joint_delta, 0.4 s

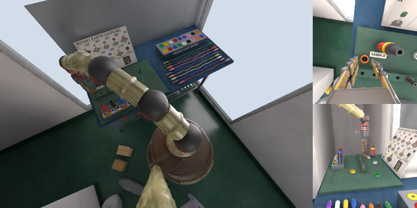R joints -28 53 15 53 0 60 17, 724 374 929, 0 0 -100, 19 -98 0, 47. Torso joints 268. Camera 34 168 1736, 36 -21 -91, -48 -88 1

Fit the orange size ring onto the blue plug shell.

R499510502496500492501500
